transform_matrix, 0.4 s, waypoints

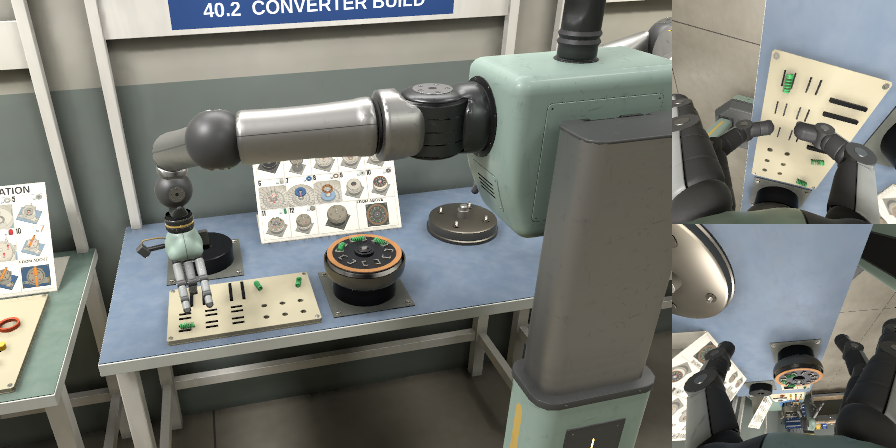R 431 -71 181, -2 34 -94, -100 0 2, 119, tips 0 -69 145, 23 103 129, 0 67 147, -23 103 129. L 334 676 99, -9 -2 -100, 98 15 -10, 20, tips 0 20 129, 23 -100 131, 0 -18 131, -23 -102 130. Base. Camera -803 591 827, 86 -19 -47, -22 -97 -2
right matrix: -0.011 -1.000 -0.021 0.431 -0.939 0.003 0.343 -0.071 -0.342 0.023 -0.939 0.181; gripper: 0.119; thumb: 0.000 -0.069 0.145; index: 0.023 0.103 0.129; middle: 0.000 0.067 0.147; ring: -0.023 0.103 0.129
left matrix: -0.155 0.983 -0.094 0.334 0.988 0.154 -0.018 0.676 -0.004 -0.095 -0.995 0.099; gripper: 0.020; thumb: 0.000 0.020 0.129; index: 0.023 -0.100 0.131; middle: 0.000 -0.018 0.131; ring: -0.023 -0.102 0.130
base: 0.000 0.000 0.000

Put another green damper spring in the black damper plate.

right matrix: -0.011 -1.000 -0.022 0.431 -0.939 0.003 0.343 -0.071 -0.343 0.024 -0.939 0.181; gripper: 0.118
left matrix: -0.025 0.996 -0.084 0.330 1.000 0.025 -0.003 0.695 -0.001 -0.084 -0.996 0.054; index: 0.023 -0.104 0.128; ring: -0.023 -0.102 0.129
